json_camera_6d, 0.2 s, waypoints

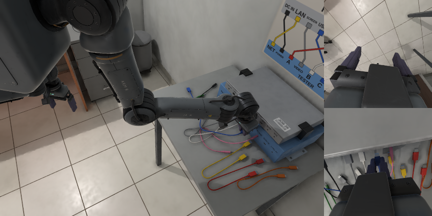R 343 92 929, 28 50 82, 44 69 -57, 15. L -450 -8 1022, -1 64 77, 98 15 -12, 94. Base. Camera 1604, 1 -64 -77
{"right": {"position": [0.343, 0.092, 0.929], "rotation": [0.853, -0.521, 0.021, 0.437, 0.693, -0.574], "gripper": 0.015}, "left": {"position": [-0.450, -0.008, 1.022], "rotation": [0.192, -0.754, 0.629, 0.981, 0.152, -0.117], "gripper": 0.094}, "base": [0.000, 0.000, 0.000]}

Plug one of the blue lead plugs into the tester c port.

{"right": {"position": [0.344, 0.092, 0.930], "rotation": [0.853, -0.521, 0.021, 0.437, 0.693, -0.574], "gripper": 0.000}, "left": {"position": [-0.451, -0.008, 1.021], "rotation": [0.192, -0.754, 0.628, 0.981, 0.153, -0.117], "gripper": 0.094}, "base": [0.000, 0.000, 0.000]}
